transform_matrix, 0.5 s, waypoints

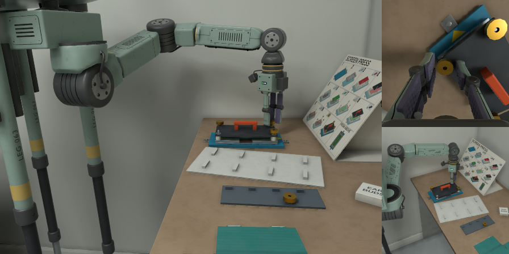R 645 359 65, 0 0 -100, -45 -89 0, 32. Base. Camera 762 -627 339, -36 89 -29, 93 36 -4
matrix: 0.892 -0.451 0.003 0.645 -0.451 -0.892 0.001 0.359 0.002 -0.003 -1.000 0.065; gripper: 0.032
base: 0.000 0.000 0.000

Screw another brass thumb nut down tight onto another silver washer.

matrix: 0.971 -0.241 0.001 0.645 -0.241 -0.971 0.001 0.359 0.001 -0.001 -1.000 0.065
